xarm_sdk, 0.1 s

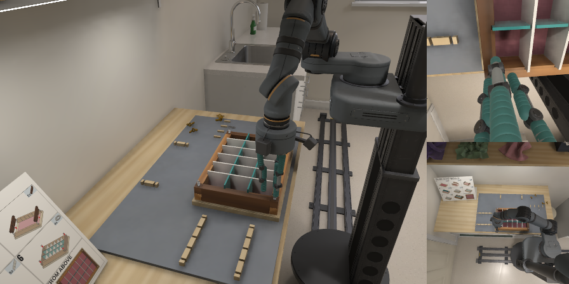R 289 419 107, 0 0 -100, 65 -76 0, 29. Base. Camera 205 1134 671, 29 -81 -50, -95 -31 -3
arm.set_servo_cartesian([288.7, 419.1, 107.4, -179.8, 0.1, 40.4])
arm.set_gripper_position(195)
base.move(0.0, 0.0, 0.0)

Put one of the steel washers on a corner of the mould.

arm.set_servo_cartesian([290.8, 415.2, 106.4, -179.9, 0.3, 40.4])
arm.set_gripper_position(193)
